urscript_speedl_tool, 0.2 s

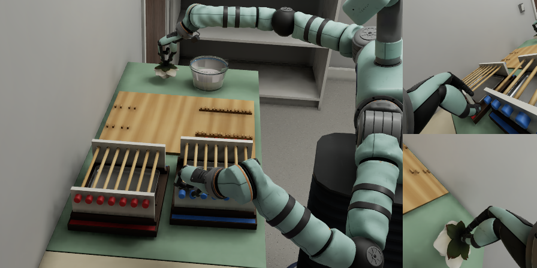R -90 812 1723, -7 100 0, -100 -7 7, 0, tips 12 31 104, 14 45 105, 5 37 56. L 3 758 942, -18 88 43, 89 33 -31, 11, tips 12 -23 104, 13 -57 106, 5 -36 62. Base. Camera 890, 2 54 84, 100 -4 0

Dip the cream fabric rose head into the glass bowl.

speedl(in_tool([0.002, -0.002, -0.092, 0.00, 0.00, 0.00]), a=5) # right
rq_move(255) # right
set_thumb([0.000, 0.000, 0.000]) # right
set_index([0.000, 0.000, 0.000]) # right
set_middle([0.000, 0.000, 0.000]) # right
speedl(in_tool([0.000, 0.000, 0.000, 0.00, 0.00, 0.00]), a=5) # left
rq_move(219) # left
set_thumb([0.000, 0.000, 0.000]) # left
set_index([0.000, 0.000, 0.000]) # left
set_middle([0.000, 0.000, 0.000]) # left
set_base([0.000, 0.000, 0.00])
